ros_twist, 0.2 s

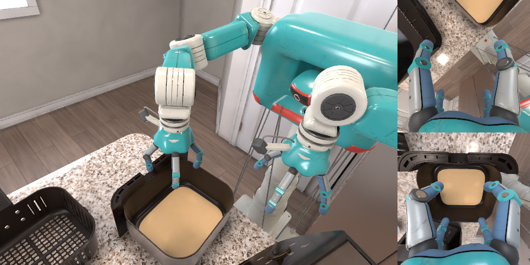R 570 -120 1105, 0 0 -100, -80 60 0, 95, tips 0 -54 123, 53 0 123, 0 54 123, -54 0 123. L 467 110 1161, 0 0 -100, 0 -100 0, 126, tips 0 73 123, 73 0 123, 0 -73 123, -73 0 123. Camera 831 162 1543, -59 -48 -65, -69 72 9

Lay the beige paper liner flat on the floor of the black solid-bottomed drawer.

finished: true
